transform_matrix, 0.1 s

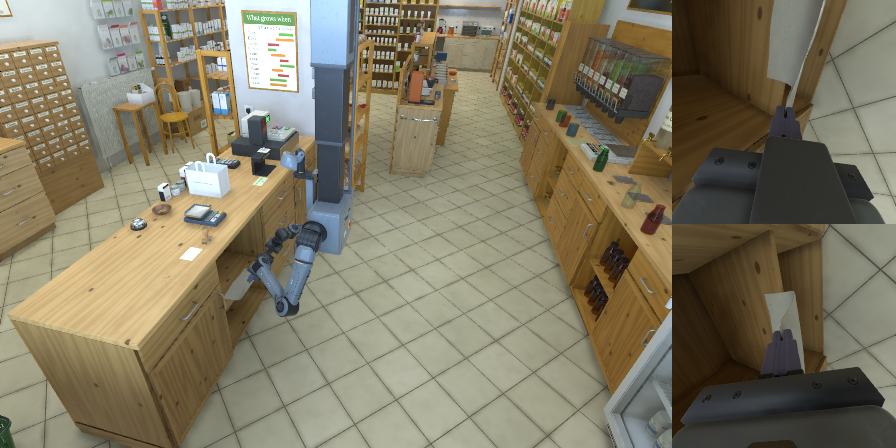R 440 -104 585, 56 1 -83, -83 -1 -56, 2. L 439 146 587, 56 0 -83, -83 -1 -56, 2. Base. Camera -434 1658 2050, 20 -82 -54, -97 -25 2
right matrix: 0.008 -0.829 0.559 0.440 -1.000 -0.005 0.006 -0.104 -0.002 -0.559 -0.829 0.585; gripper: 0.002
left matrix: 0.006 -0.827 0.563 0.439 -1.000 -0.010 -0.004 0.146 0.009 -0.563 -0.827 0.587; gripper: 0.002
base: 0.000 0.000 0.000

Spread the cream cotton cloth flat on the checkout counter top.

right matrix: 0.007 -0.828 0.561 0.442 -1.000 -0.005 0.005 -0.105 -0.001 -0.561 -0.828 0.587; gripper: 0.000
left matrix: 0.010 -0.826 0.563 0.441 -1.000 -0.009 0.004 0.147 0.001 -0.563 -0.826 0.588; gripper: 0.000
